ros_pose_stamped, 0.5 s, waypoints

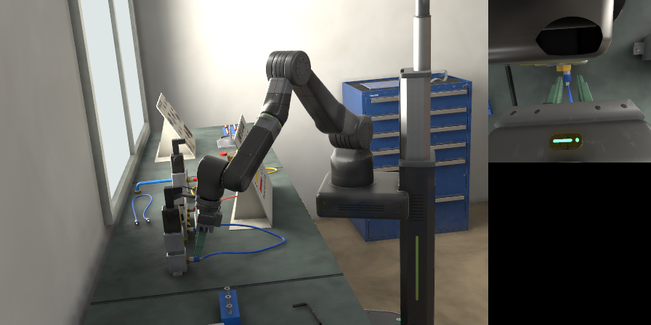R 412 584 49, 27 12 -96, 40 -92 0, 26. Base. Camera -164 1883 678, 30 -92 -27, -95 -29 -8
pose: {position: {x: 0.4120, y: 0.5838, z: 0.0489}, orientation: {x: -0.968, y: -0.203, z: -0.144, w: 0.031}}
gripper: {position: 0.0258}
base: {forward: 0.0000, left: 0.0000, turn_left: 0.000}

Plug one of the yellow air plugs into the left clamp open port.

pose: {position: {x: 0.4399, y: 0.5012, z: 0.0904}, orientation: {x: -0.917, y: -0.378, z: -0.109, w: 0.059}}
gripper: {position: 0.0312}
